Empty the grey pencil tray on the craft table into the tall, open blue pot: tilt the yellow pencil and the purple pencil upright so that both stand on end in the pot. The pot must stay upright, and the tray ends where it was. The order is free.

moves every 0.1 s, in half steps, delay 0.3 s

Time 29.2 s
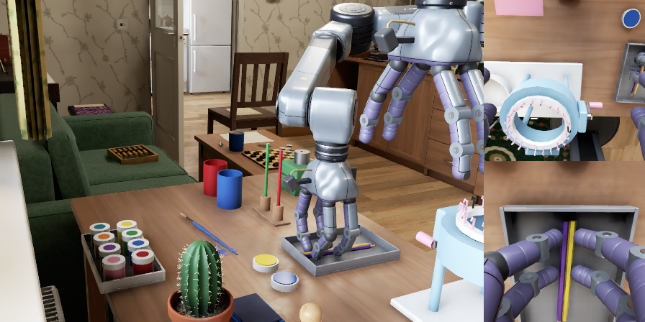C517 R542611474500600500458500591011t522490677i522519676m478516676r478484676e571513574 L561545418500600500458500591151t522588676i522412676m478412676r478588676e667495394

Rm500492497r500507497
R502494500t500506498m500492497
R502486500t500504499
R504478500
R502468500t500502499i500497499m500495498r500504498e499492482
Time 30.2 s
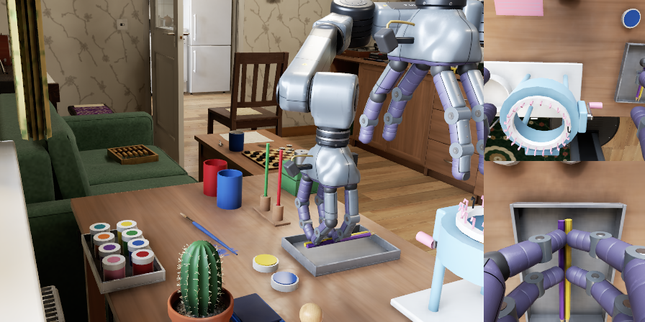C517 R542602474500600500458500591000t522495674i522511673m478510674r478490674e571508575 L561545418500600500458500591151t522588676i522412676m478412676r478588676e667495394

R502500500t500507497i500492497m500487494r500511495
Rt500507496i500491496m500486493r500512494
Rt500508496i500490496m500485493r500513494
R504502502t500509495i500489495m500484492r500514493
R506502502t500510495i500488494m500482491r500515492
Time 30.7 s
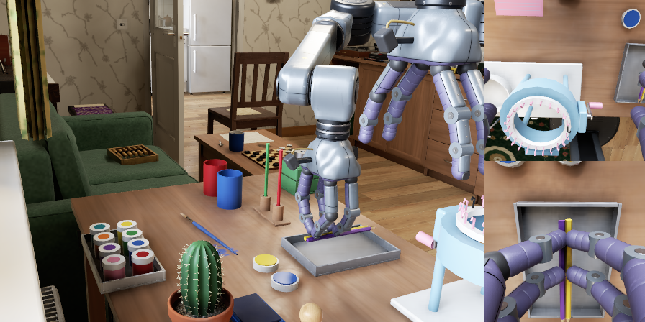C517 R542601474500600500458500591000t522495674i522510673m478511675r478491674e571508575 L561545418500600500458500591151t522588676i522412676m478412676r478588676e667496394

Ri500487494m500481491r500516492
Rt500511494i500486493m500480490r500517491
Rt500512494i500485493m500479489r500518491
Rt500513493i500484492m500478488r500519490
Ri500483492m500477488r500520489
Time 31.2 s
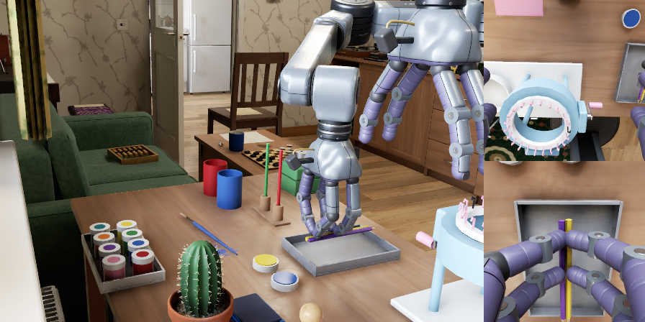C517 R543602474500600500458500591000t522495674i522509672m478511675r478491674e571508576 L561545418500600500458500591151t522588676i522412676m478412676r478588676e667496394

R500494502t500514493i500482491m500476487r500521489
R498478502498500502500t500515492i500481490m500474486r500522488
R494454502496496506500r500523488
R490428504492492512500
R486408507487488516500
R480402511483482521500
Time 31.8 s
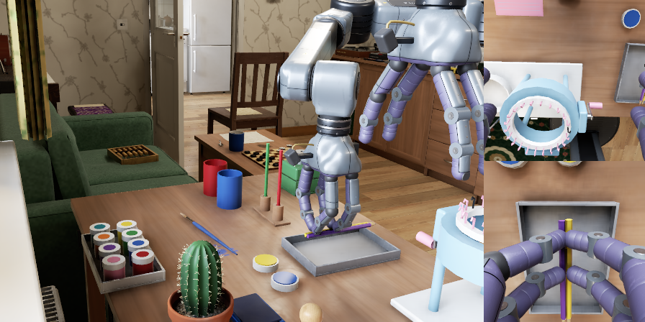C517 R542598474499600499458500591000t522495674i522509672m478511675r478491674e571507576 L561545418500600500458500591151t522588676i522412676m478412676r478588676e667496394

R475408515483480523500
R473414517481480523500
R469422519479480523500e512488554
R467428521477480521500e514496556
R463436527477480521500e516506555
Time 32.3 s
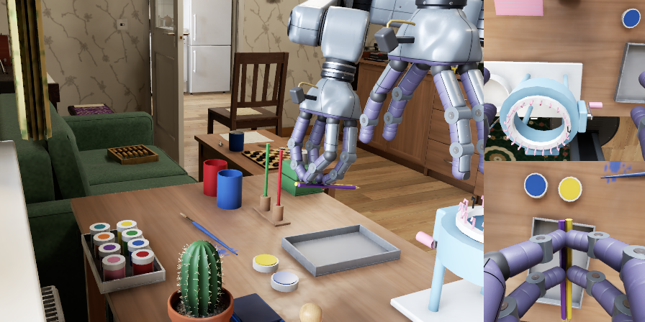C517 R535574476482597483444504583000t522496674i522509672m478511675r478492674e573498590 L561545418500600500458500591151t522588676i522412676m478412676r478588676e667496394

R461442531475480519500e520514559
R457448534475480517500e522522559
R453456538475480517500
R451464542473480515500
R450470546472480513500
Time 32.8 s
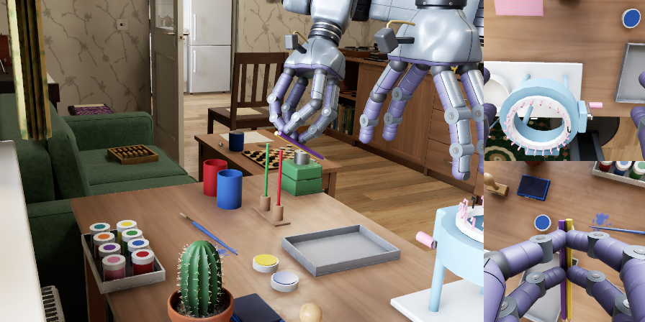C517 R524555482470586458428509569000t522496674i522509672m478511675r478492674e579496611 L561545418500600500458500591151t522588676i522412676m478412676r478588676e667496394

R446478552470482513500
R446486554470482513500
R446496560470480511500
R444504564470480509500
R446516568468482509500
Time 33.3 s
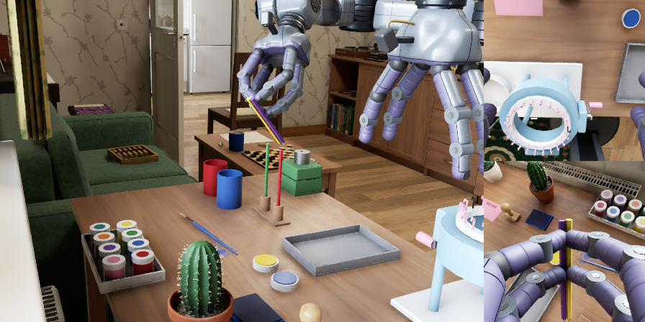C517 R510546493470568433416514552000t522496674i522509672m478511675r478492674e588504628 L561545418500600500458500591151t522588676i522412676m478412676r478588676e667496394

R451526572468484507500
R455536578470484505500
R461544583472482505500e487546478
R471548579478484503500e483540473
R484542561486490501500e481532473
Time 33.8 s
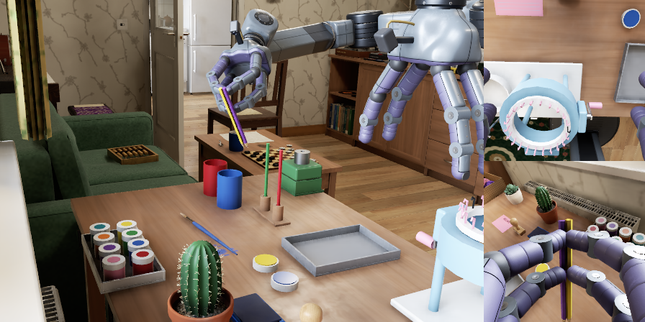C517 R493548513480543412407519530000t522496674i522509672m478511675r478492674e596518637 L561545418500600500458500591151t522588676i522412676m478412676r478588676e667496394

R496536546492492500500e483540471
R501532540494494500500e485556469
R503530538498496500500e489556470
R503528532500498500500e487546470
R505514518e485532473
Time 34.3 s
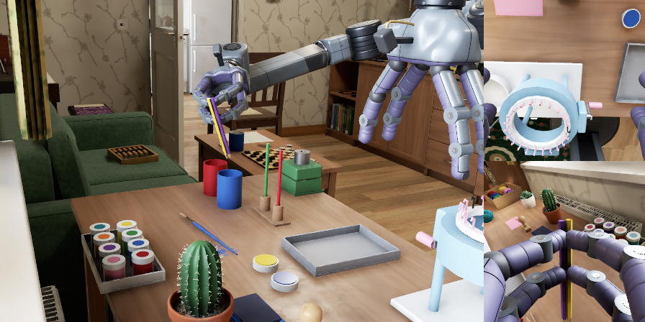C517 R488557528489531406404521518000t522496674i522509672m478511675r478492674e596524636 L561545418500600500458500591151t522588676i522412676m478412676r478588676e667496394

hold
hold
R504498500
hold
hold
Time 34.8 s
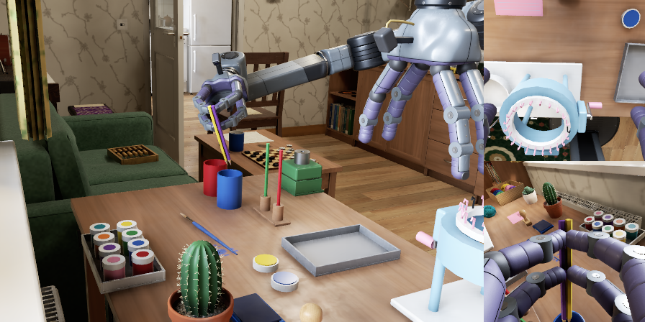C517 R488562534490531405404521517000t522496674i522509672m478511675r478492674e598531636 L561545418500600500458500591151t522588676i522412676m478412676r478588676e667496394

hold
R504510498
R504522498e483536465
R506540500e486556458
R508558502e490568454
R510562506e494574452
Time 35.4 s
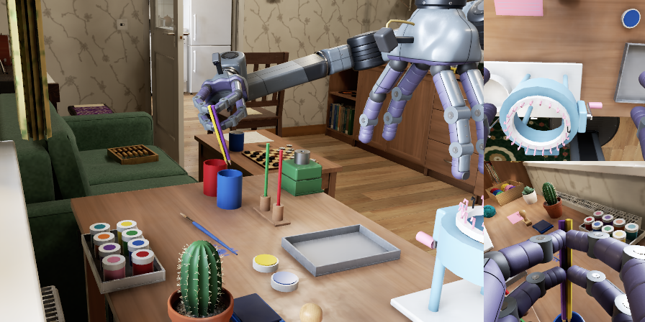C517 R488563534490531405404521517000t522496674i522509672m478511675r478492674e598531636 L561545418500600500458500591151t522588676i522412676m478412676r478588676e667496394

R512560510e498572452
R514552509e498564452
R512544510e496556450
R510536508e492546452
R508528506e488534456
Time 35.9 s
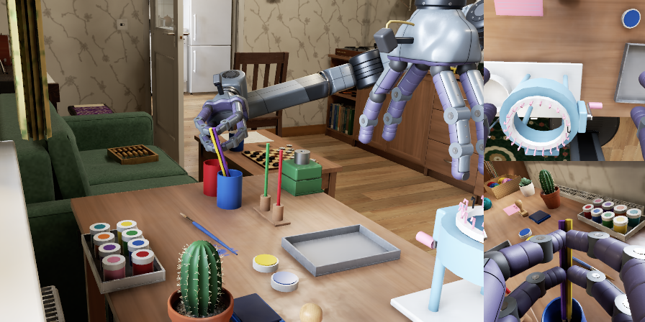C517 R489576534490531405404521517000t522496674i522509672m478511675r478492674e600546631 L561545418500600500458500591151t522588676i522412676m478412676r478588676e667496394

R506516502e487522462
R506508502
hold
hold
hold
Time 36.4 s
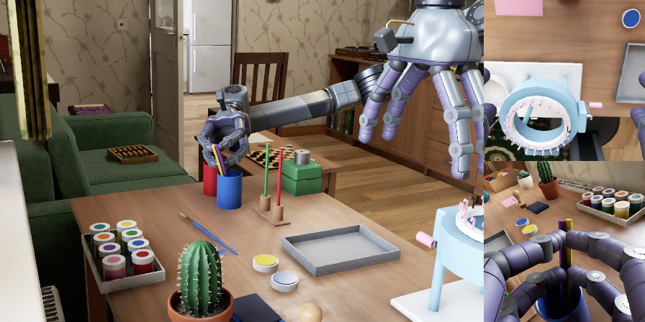C517 R491585536490531405404521517000t522496674i522509672m478511675r478492674e604556625 L561545418500600500458500591151t522588676i522412676m478412676r478588676e667495394

hold
hold
hold
R504500500
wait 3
Rt500512493i500483492m500477487r500519489
Rt500501498i500494498m500489494r500507496
Rt500489501i500507502m500504499r500493501
Rt500485502i500512503m500510501r500488502
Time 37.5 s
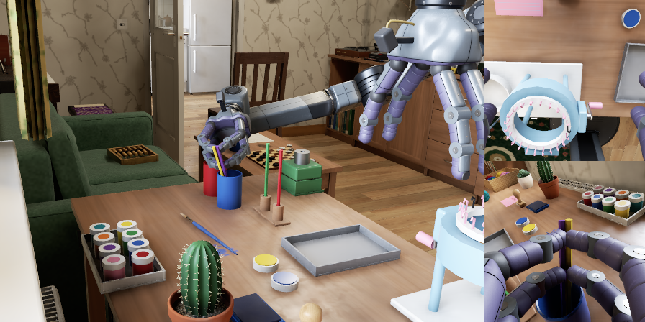C517 R491586536490531405404521517000t522496674i522509672m478511675r478492674e604556625 L561545418500600500458500591151t522588676i522412676m478412676r478588676e667495394

Rm500512502r500487502
Ri500507502m500508502r500492502
Rt500498501r500497501
hold
R506496504t500494500i500505500m500505500r500496500
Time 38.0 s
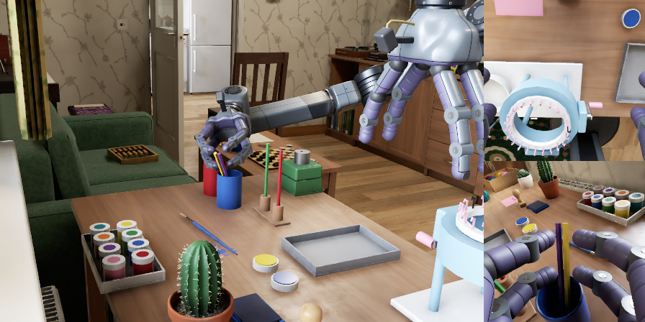C517 R491585536490531405404521517019t522481675i522519675m478520675r478480675e604556625 L561545418500600500458500591151t522588676i522412676m478412676r478588676e667495394

R506488512
R509476524t500492500i500508500m500507500r500493500
R511460536t500487500i500514500m500513500r500486500
R512444544t500487500i500514500m500514500r500486500
R512432550r500489500
R514430546t500496500
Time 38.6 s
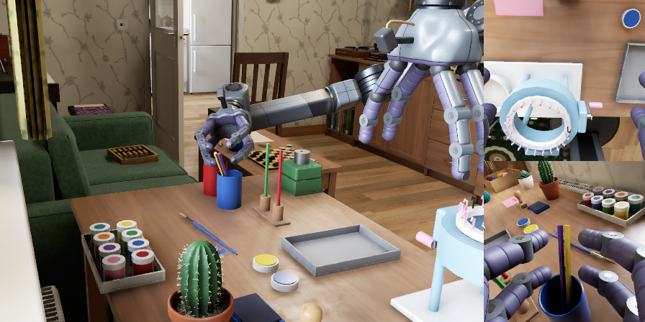C517 R491583538490531405404521517032t522474676i522525675m478526676r478475676e604555627 L561545418500600500458500591151t522588676i522412676m478412676r478588676e667495394

R513436540
R511448530
R509466518
R506482510
hold
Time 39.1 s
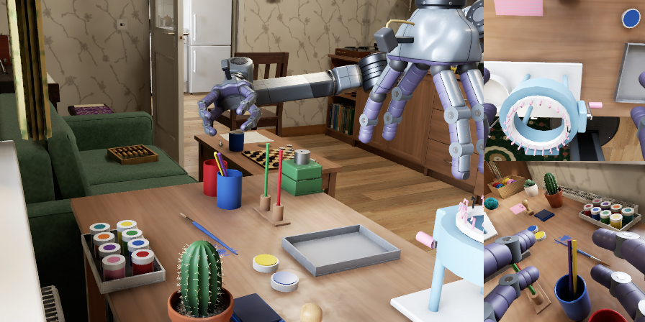C517 R493566549490531405404521517059t522461676i522539676m478539676r478461676e607547637 L561545418500600500458500591151t522588676i522412676m478412676r478588676e667495394

hold
R506500502
hold
hold
hold
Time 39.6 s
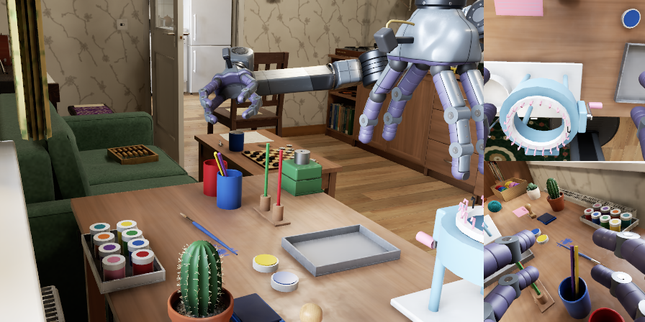C517 R494561552490531405404521517059t522461676i522539676m478539676r478461676e608544638 L561545418500600500458500591151t522588676i522412676m478412676r478588676e667495394

R506502504
hold
hold
hold
hold
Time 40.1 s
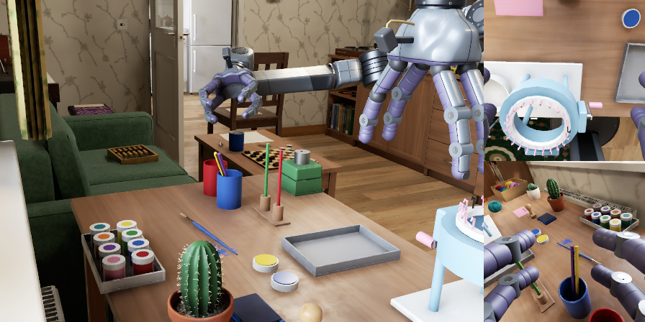C517 R494560552490531405404521517059t522461676i522539676m478539676r478461676e608544638 L561545418500600500458500591151t522588676i522412676m478412676r478588676e667495394

hold
hold
hold
hold
hold
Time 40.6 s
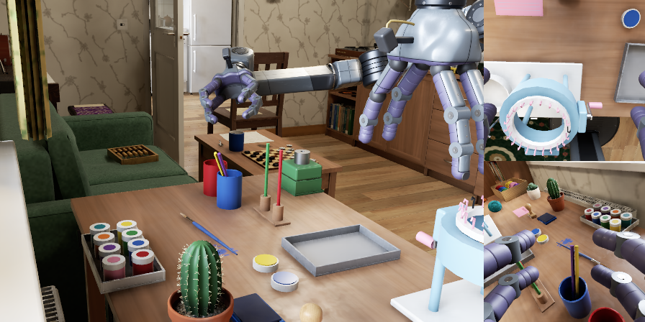C517 R494561552490531405404521517059t522461676i522539676m478539676r478461676e608544638 L561545418500600500458500591151t522588676i522412676m478412676r478588676e667495394

done
